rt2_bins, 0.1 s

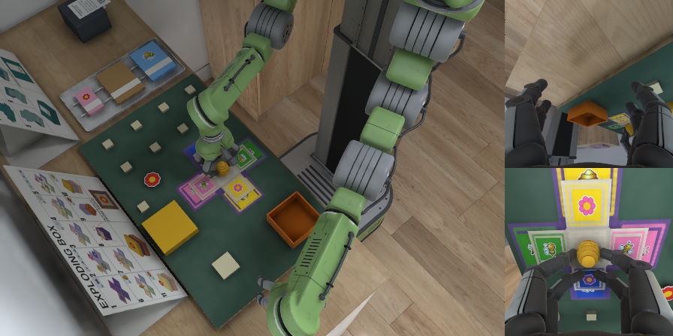R 425 -55 907, 0 0 -100, 100 0 0, 29, tips 18 -23 146, 18 22 146, -18 14 144, -18 -15 144. L 510 332 953, -29 -29 -91, 71 -71 0, 124, tips 18 70 147, 18 -70 147, -18 -70 147, -18 70 147. Base. Camera 727 509 2085, -27 -37 -89, -77 64 -3

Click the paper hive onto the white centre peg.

0 128 128 128 128 128 128 228 128 128 128 128 128 128 128 128 128 128 128 128 128 128 128 128 128 128 4 128 128 128 128 128 128 128 128 128 128 128 128 128 128 128
